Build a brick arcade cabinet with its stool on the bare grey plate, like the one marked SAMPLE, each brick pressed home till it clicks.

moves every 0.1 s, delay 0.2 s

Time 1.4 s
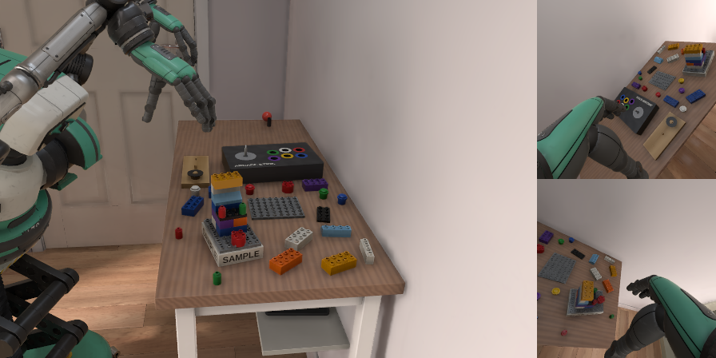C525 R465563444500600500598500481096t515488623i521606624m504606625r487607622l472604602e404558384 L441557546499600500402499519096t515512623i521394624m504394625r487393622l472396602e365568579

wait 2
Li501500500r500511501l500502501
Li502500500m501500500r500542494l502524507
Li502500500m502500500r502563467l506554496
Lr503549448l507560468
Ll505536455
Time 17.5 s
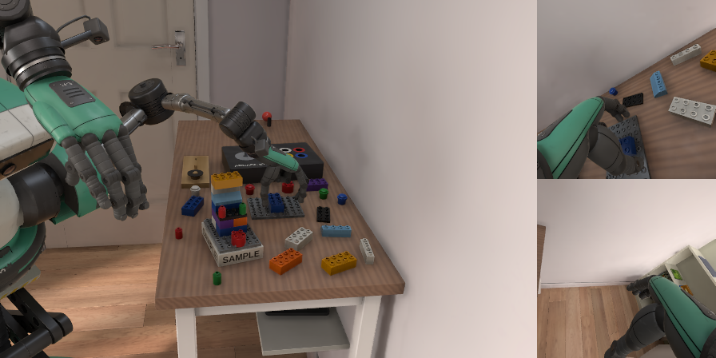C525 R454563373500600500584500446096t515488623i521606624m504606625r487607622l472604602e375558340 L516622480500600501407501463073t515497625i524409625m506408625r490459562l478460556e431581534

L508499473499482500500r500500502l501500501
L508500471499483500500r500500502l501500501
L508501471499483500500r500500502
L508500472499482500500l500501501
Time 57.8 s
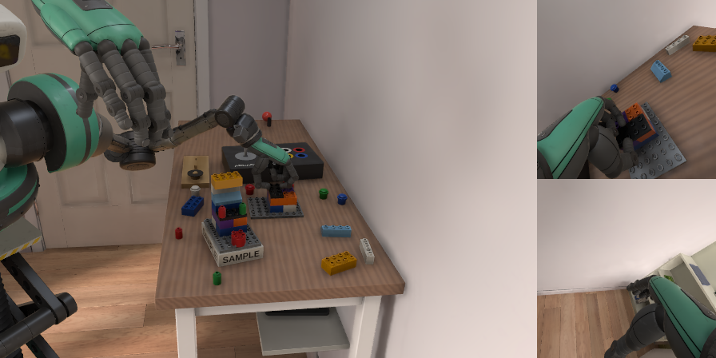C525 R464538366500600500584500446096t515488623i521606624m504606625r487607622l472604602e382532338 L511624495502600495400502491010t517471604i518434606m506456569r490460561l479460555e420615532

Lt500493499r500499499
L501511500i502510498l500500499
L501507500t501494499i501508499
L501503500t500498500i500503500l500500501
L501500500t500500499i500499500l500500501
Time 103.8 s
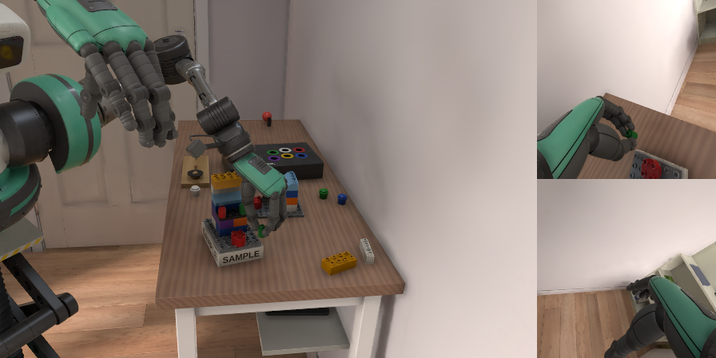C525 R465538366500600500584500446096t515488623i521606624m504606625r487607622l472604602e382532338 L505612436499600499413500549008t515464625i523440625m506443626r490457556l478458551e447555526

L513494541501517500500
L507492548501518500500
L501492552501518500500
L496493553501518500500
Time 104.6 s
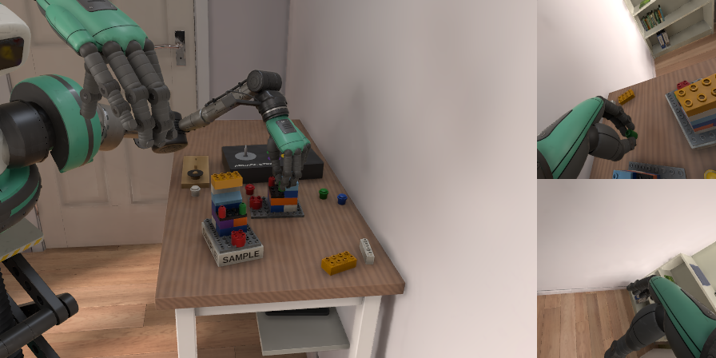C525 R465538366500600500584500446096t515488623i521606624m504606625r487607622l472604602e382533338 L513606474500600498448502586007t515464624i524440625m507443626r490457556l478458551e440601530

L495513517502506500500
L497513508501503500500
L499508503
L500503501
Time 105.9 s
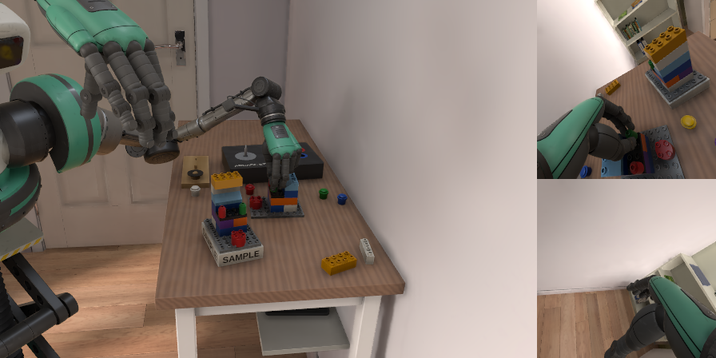C525 R465538366500600500584500446096t515488623i521606624m504606625r487607622l472604602e382532338 L510615488499600498463502593007t515464624i524440625m507443626r490457556l478458551e435608530

L500504500
L500504500
L500506500
L500507500
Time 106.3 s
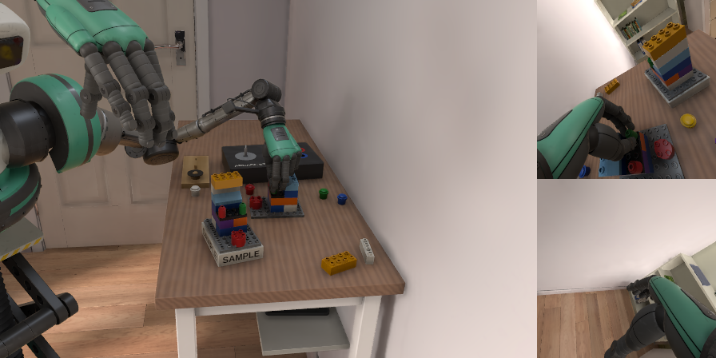C525 R465538366500600500584500446096t515488623i521606624m504606625r487607622l472604602e382532338 L510616488499600498463502593007t515464624i524440625m507443625r490457556l478458551e434608529

hold
hold
L500504500
L500502500
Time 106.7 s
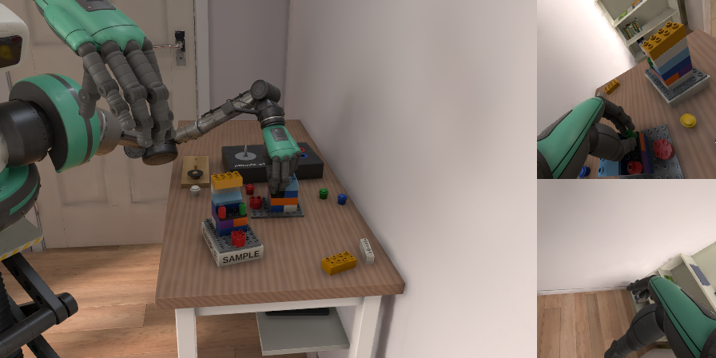C525 R464538366500600500584500446096t515488623i521606624m504606625r487607622l472604602e382532338 L510616488500600497463502593007t515465625i523441625m507443625r490457556l478458551e434609529

L500500500
L500499500
L500498500
L500497500t500489497i500504499m499504499
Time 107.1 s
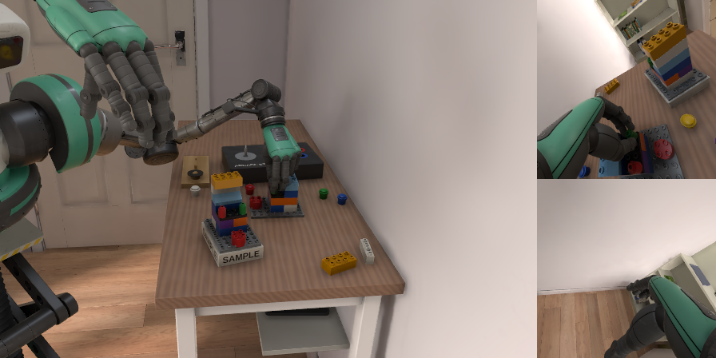C525 R465538366500600500584500446096t515488623i521606624m504606625r487607622l472604602e382532338 L510616488499600498463502593007t515465624i523441625m507443625r490457556l478458551e434608529

Lt500491498i500503499
hold
hold
hold
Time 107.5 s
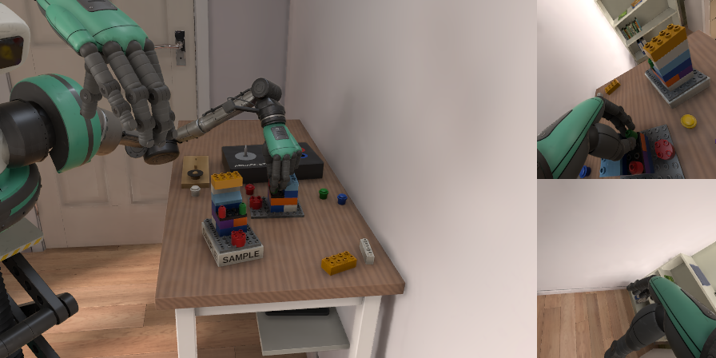C525 R465538366500600500584500446096t515488623i521606624m504606625r487607622l472604602e382532338 L510615488499600498463502593008t515464625i524440625m506442626r490457556l478458551e435608529

L499500501499500499500
hold
L499502500500500499500
L500503500
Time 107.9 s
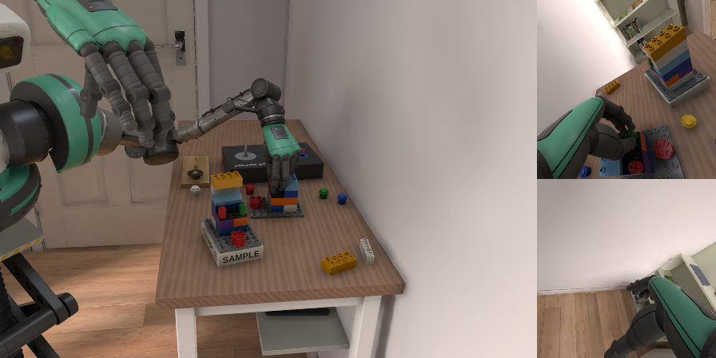C525 R465538366500600500584500446096t515488623i521606624m504606625r487607622l472604602e382532338 L510615488500600497463503593008t515464625i524440625m506442626r490457556l478458551e435608529

L500504500
L500505500
L501506500t501490496i499505498
Lt501489496m500505498
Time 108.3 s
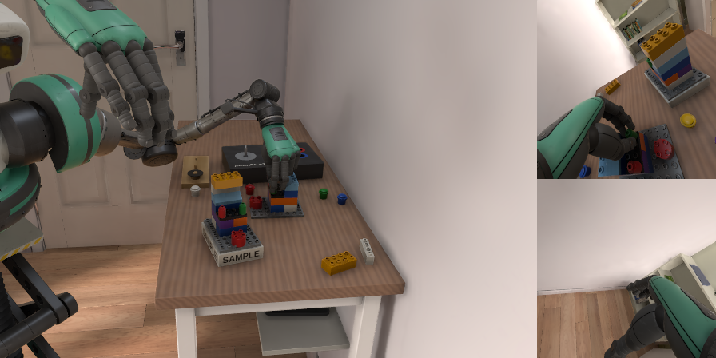C525 R464538366500600500584500446096t515488623i521606624m504606625r487607622l472604602e382532338 L510616488501600497463503593007t515464625i524440625m506443626r490457556l478458551e434609529

L501505500t501488496i499505498
hold
hold
Lt502482494i498508498m500507497
L500505500t503478491i498510496m500509496
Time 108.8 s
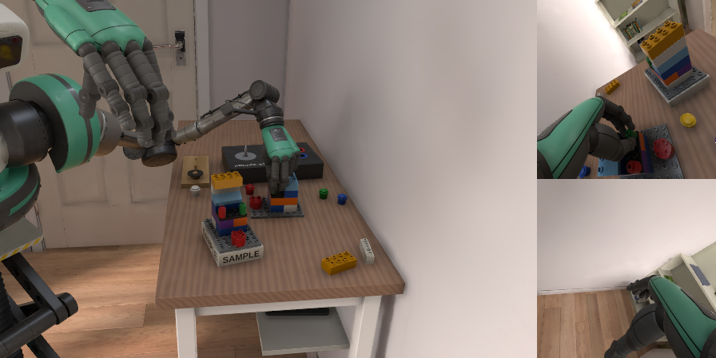C525 R464538366500600500584500446096t515488623i521606624m504606625r487607622l472604602e382532338 L510616488501600497463503593007t515464624i524441625m506444625r490457556l478458551e434609529

L500506500t503477491i498511496
hold
Lm499510496
hold
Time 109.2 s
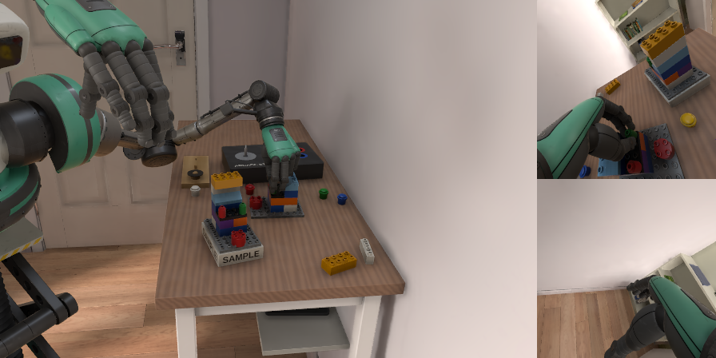C525 R464538366500600500584500446096t515488623i521606624m504606625r487607622l472604602e382532338 L510616488502600497463503593006t515463624i525441624m506444625r490457556l478458551e434610529

hold
L500504499t501489496i498505498m500504498
L500502499t500501500i500501500m501499500
L500500499i500499500m501498500
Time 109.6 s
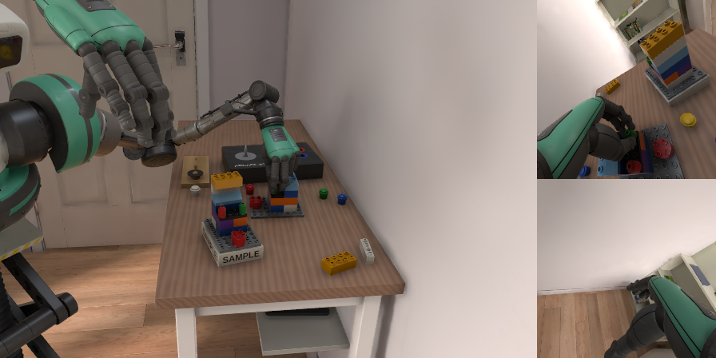C525 R464538366500600500584500446096t515488623i521606624m504606625r487607622l472604602e382532338 L510616488501600497463503593005t515463624i525441624m505445625r490457556l478458551e434610529

L500499500t500501500i500498500m500497500
L500499500t500501500i500497500m500497500
L500498500t500502500i500497500m500497500
L500493500t500507500i500493500m500491500r500502503l500501503
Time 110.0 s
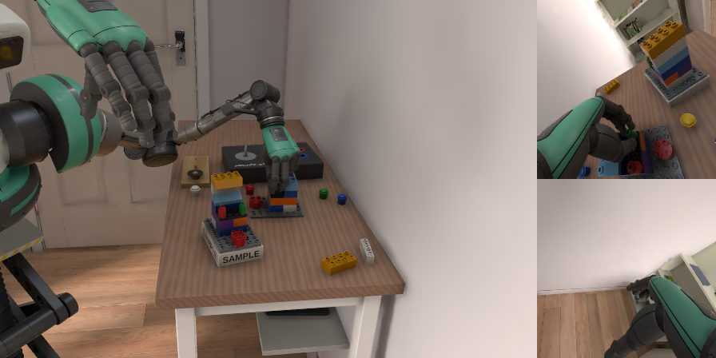C525 R465538366500600500584500446096t515488623i521606624m504606625r487607622l472604602e382532338 L510616488501600497463503593010t515466624i525439625m506442625r490457556l478458551e434609529

L500488500r500501503
L500486499i499497501r500502506l501502506
L501488497t500502500i499500501r500501505
L502492493r500500504l500500503
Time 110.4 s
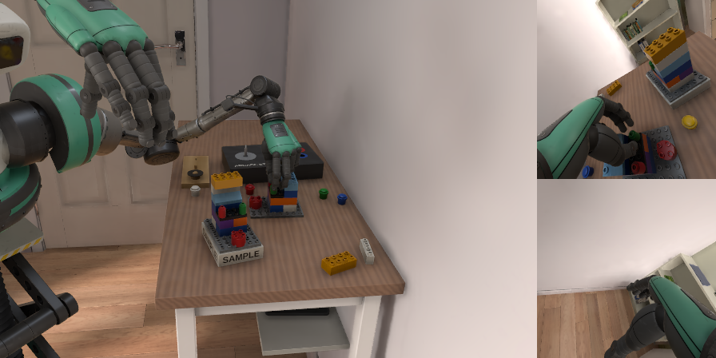C525 R465538366500600500584500446096t515488623i521606624m504606625r487607622l472604602e382532338 L510613488501600497463503593024t515472624i525432625m506433625r490458559l478460554e435608529

L504496489r500500502l500500502
L504500488r500500502
L504503490
L502507494l501500501
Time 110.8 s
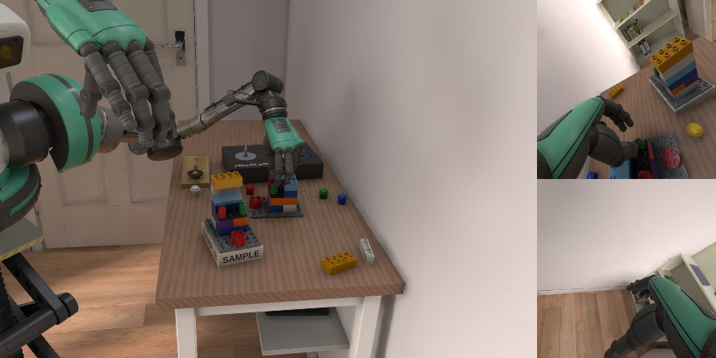C525 R465538366500600500584500446096t515488623i521606624m504606625r487607622l472604602e382532338 L512610484501600497463503593025t515473624i524433626m506433625r490459564l478461558e437605530

L501509498r500501501
L500508500
L500507500
L500508500
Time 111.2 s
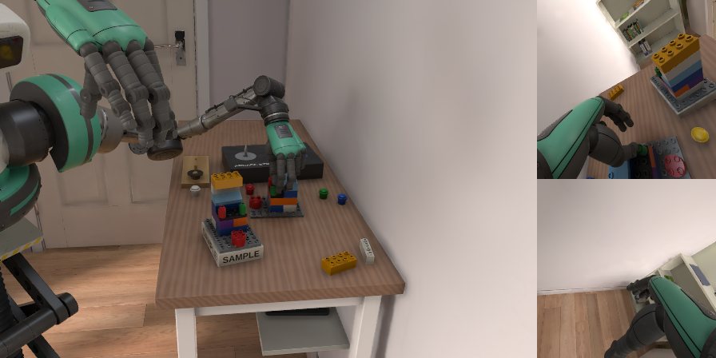C525 R465538366500600500584500446096t515488623i521606624m504606625r487607622l472604602e382532338 L513612482501600497463503593025t515473624i524433626m506433625r490460566l479461559e438605529

L500509500
L500510501t501502501
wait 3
L501507500t502503501
L501504500
L500499500t502504501
